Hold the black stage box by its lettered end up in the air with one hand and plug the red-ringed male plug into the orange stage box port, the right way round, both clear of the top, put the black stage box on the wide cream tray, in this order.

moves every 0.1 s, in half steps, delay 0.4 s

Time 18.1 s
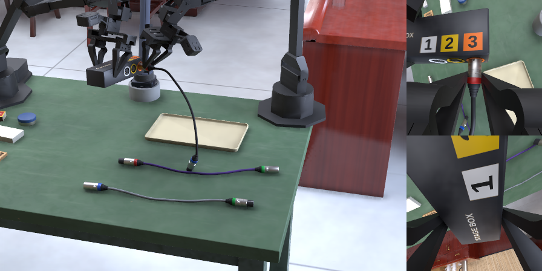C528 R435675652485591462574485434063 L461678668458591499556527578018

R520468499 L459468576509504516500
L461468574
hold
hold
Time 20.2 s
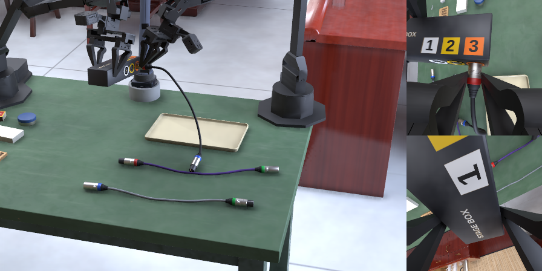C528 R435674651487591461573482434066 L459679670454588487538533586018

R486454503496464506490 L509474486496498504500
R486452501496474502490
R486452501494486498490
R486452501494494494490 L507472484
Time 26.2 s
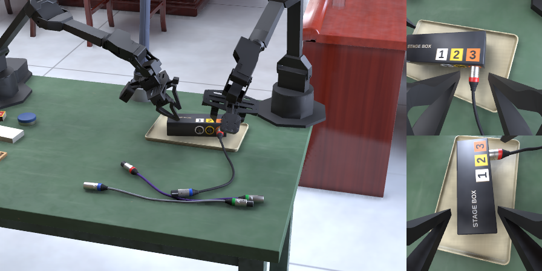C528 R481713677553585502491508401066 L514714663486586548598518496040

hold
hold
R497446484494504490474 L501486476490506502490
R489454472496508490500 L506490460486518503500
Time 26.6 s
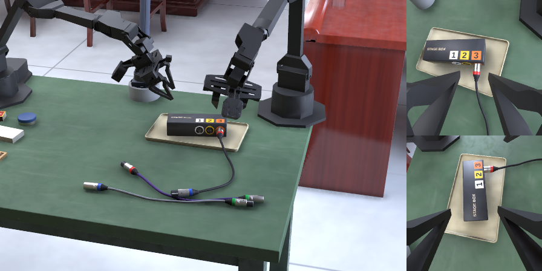C528 R477698677554584502492508401066 L515703659486586548598518496040

R478458453494514490500 L513492437480534503500
R467462433496520490500 L521494417474548501500
R458470410494526492500 L528492393466562501500
R454476396494530492500 L533494373458572500500
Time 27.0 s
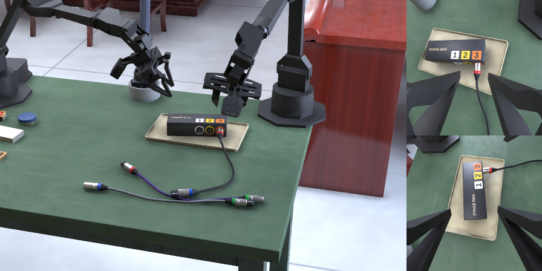C528 R477696676554584501491507401066 L515702658487587548598518496035

R449486386494534492500 L534496358454580500500
R445496382496534494500 L534498352452582500500
R447498382494534494500 L532502351452584500500
R449500380494532492500 L532504351450584500500
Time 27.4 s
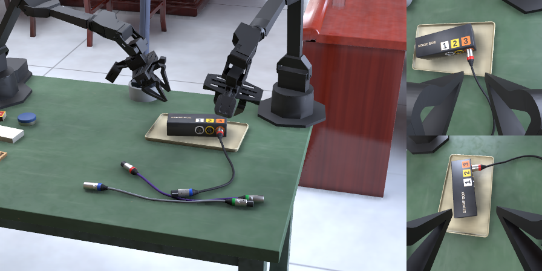C528 R473698669554584497484507402058 L517702648496592540594517470030

R449504382494532492500 L534508350450586500500
R449506384494532492500 L536510350450586500500
R449508384494532492500 L536516354454586500500
R453510390494532492500 L536522362456582502500
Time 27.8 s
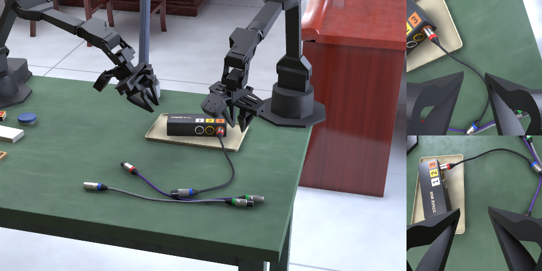C528 R464700649554583485464506407040 L523704624510599513565503424030

R460520408494526494500 L529526377460574502500
R471530429494520496500 L524530397466560503500
R486530457 L515536429476540503500
R497524476 L508536458486522503500
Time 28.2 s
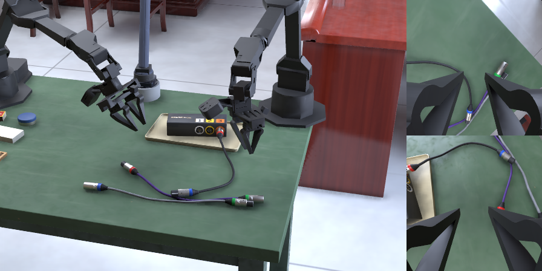C528 R456705635552582476451506413040 L528708606510599487527485405030

R504510490496502496500 L503526478
hold
R502490496 L502498494496502500500
hold
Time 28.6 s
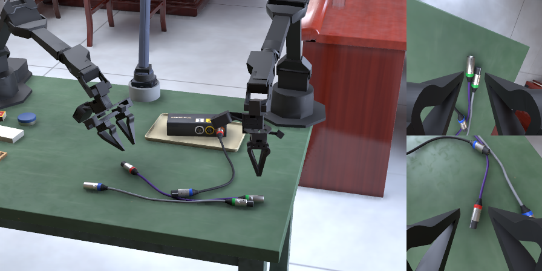C528 R450713623548582470441505419040 L532714589501595468491468406030

hold
R502484496498500498500
hold
hold
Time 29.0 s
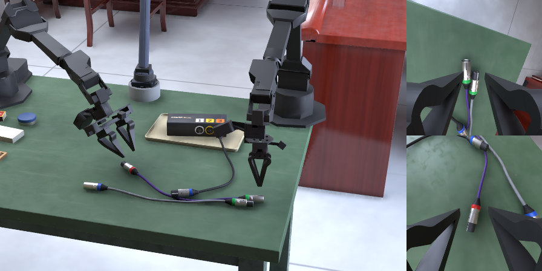C528 R450716622548582469440505420040 L532718587499594466488466407030

R504492498498506498500 L504494494496496500500
R508502502498512498500 L506502496496494502500
R510514502 L506514496
R512524506 L504524496
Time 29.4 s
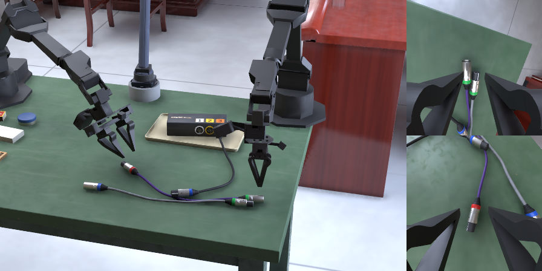C528 R450717623548582469440505420040 L532718587500594466487466407030

R512526504498500498500 L504530496
R508526498 L502532496
R508520498 L502528496
R506516498 L502522494
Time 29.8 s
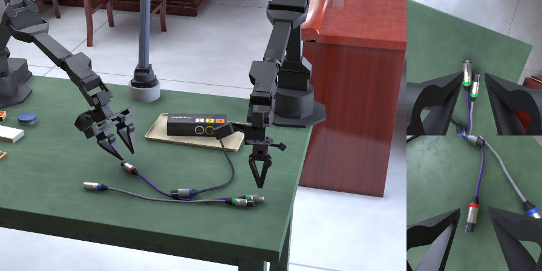C528 R450719622546582467436505423040 L532720587500594466489466407030

R506506498 L502512494
R506498498 L502504494
L502498494
R504488498
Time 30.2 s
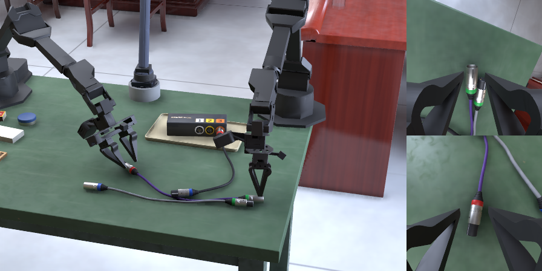C528 R451725623546582467436505423040 L533726587500594466489466407030

hold
hold
R504484498498500498460 L502490496496498500470
hold
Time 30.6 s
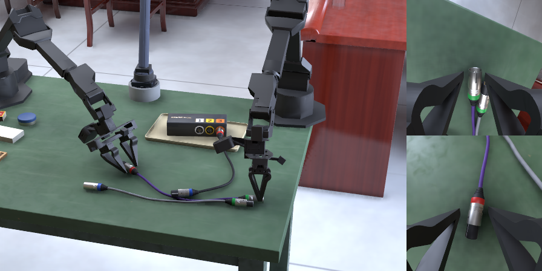C528 R451728623546582467436505423040 L533729587500594466489466407030

hold
hold
hold
L500488494
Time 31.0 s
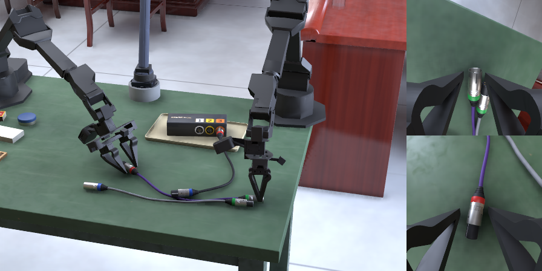C528 R451729623546583467436505423035 L533729587500594466490466407030

hold
hold
R506476496 L500484494
R508446492494500494500 L498456488494500502500
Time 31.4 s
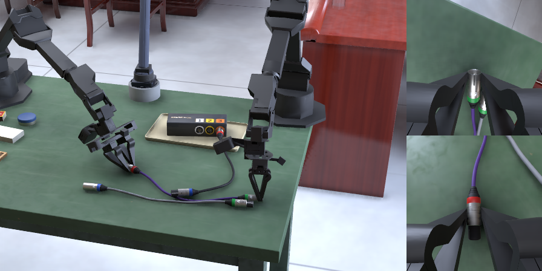C528 R451729623546583467436505423017 L533729587500594465489466407018

R510410490492500492500 L495424484490500504500
R510374490492496492500 L498392488
R512344492490490490500 L502368494
R512344494488480489500 L513380519490504504500
R508370500488470489500 L524408547492506502500
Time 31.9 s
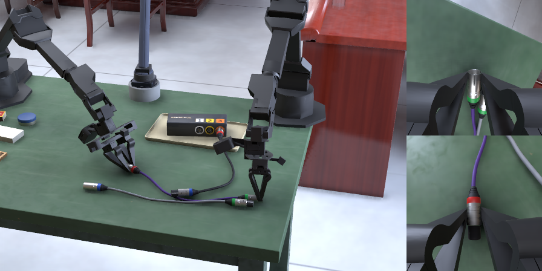C528 R451729623546583468436505423017 L533729587500594466490466407018

R504410508490464490500 L533442573494510502500
R503440514492460492500 L537470585496510502500
R505462518494460492500 L540486588494512502500
R507482522496460494500 L539500584494512502500
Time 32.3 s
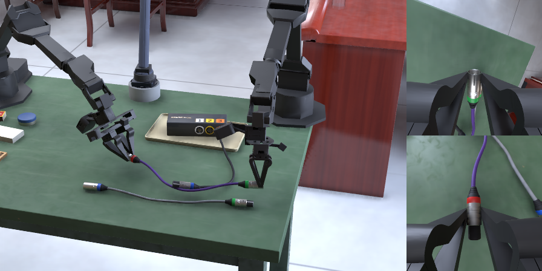C528 R451719624547583470440505420017 L533718589500594465489465407018

R509506522498464494500 L535518575494510502500
R509528520498468494500 L529536561496508502500
R506544512498478496500 L516550539
R504542506 L509550522498502502500
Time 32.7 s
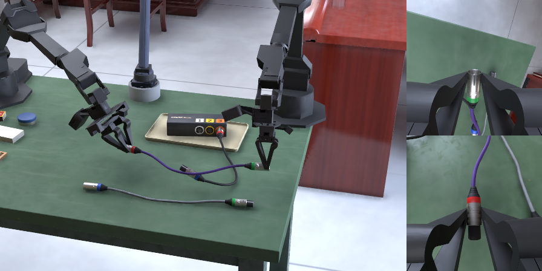C528 R451716626553583480459504409017 L538715602498594466483466407018

R506530498 L502540506
R506516496 L500532500
R504504496 L500518496
R504496496 L498508494
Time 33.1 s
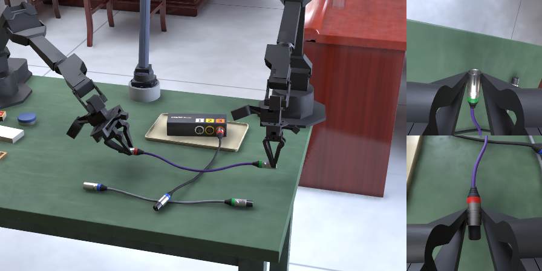C528 R451721630556582490478503403017 L543722613496594467479466408018

hold
R504486496
hold
hold
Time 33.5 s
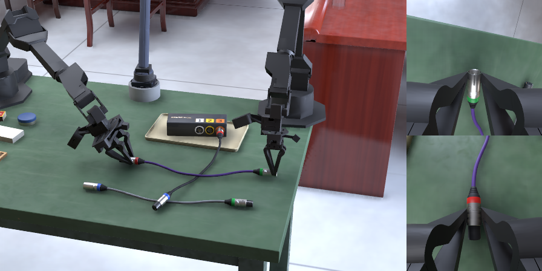C528 R451727630557582491479503402017 L544728614495594467479466408018

R504482496498500496522 L498494496498500500522
hold
hold
hold
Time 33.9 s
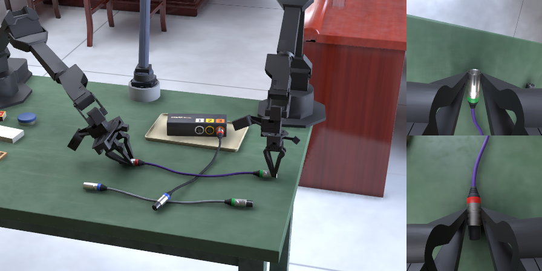C528 R451728630557582491479503402017 L544729614495594467479466408018

hold
hold
R502468494 L498482498498500502500
R498444494496502496500 L496454494494500502500
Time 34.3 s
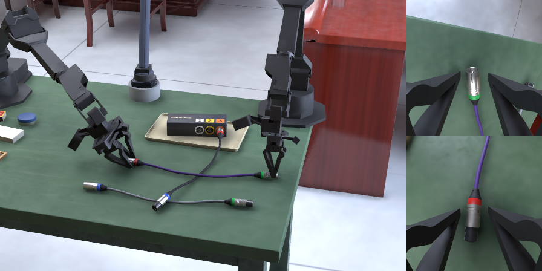C528 R451728630557582491479504402039 L544729614495594466479466409039

R492414494 L496422494
R486384495 L496390494
R478356495 L494372496
R472346495 L496368504490502502500
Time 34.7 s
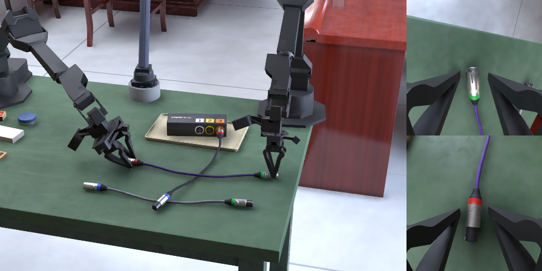C528 R451728631557582491479504402039 L543729614495594466479466408040

R468344497492500494500 L496370510
R468342497492500492500 L499368514
R472350497490500492500 L499378514492502500500
R476364497 L498392510
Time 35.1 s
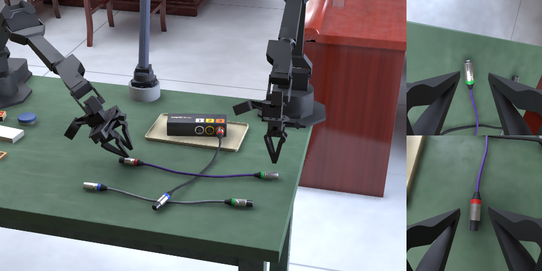C528 R449719631556582492479505402039 L544717615496594466479466408040

R484384497 L496416506
R490408496
hold
hold
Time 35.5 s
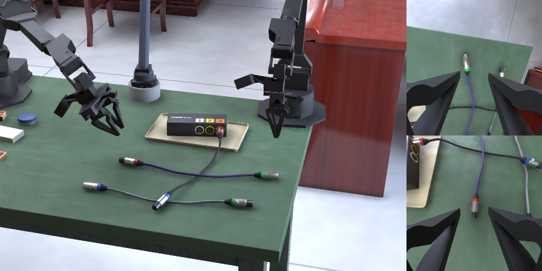C528 R444703632556582492480504402039 L545701619496594466479466408040

hold
hold
hold
hold
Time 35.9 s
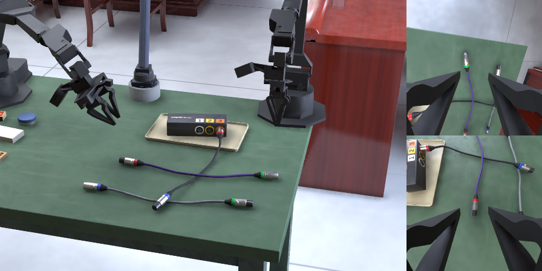C528 R443697633556582492480504402039 L545695620496594466479466408040

hold
hold
hold
hold
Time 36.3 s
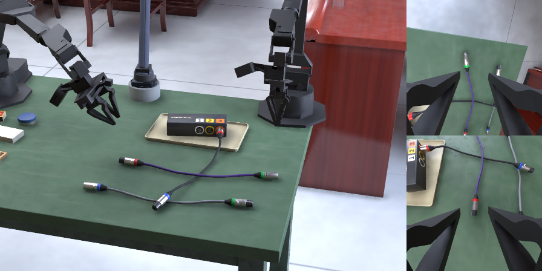C528 R443697633556582492480504402039 L545695620496594466479466408040

hold
hold
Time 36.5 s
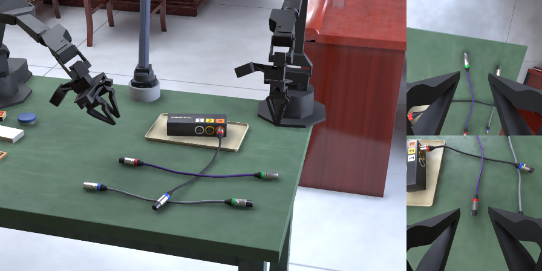C528 R443697633556582492480504402039 L545695620496594466479466408040

hold
hold
hold
hold
hold
hold
R500444492
hold
L494474492492500502500
done
